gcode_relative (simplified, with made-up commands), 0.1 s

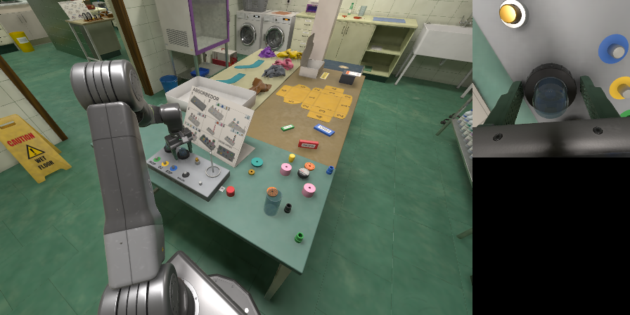R 487 -426 62, 0 0 -100, 21 98 0, 68. Base. Head -52 45. Camera -118 -66 696, 43 -56 -71, -79 -62 0

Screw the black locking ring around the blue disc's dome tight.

G91 G1 X0.4 Y0.1 Z0.0 A0.0 B0.0 C10.6 S67.5
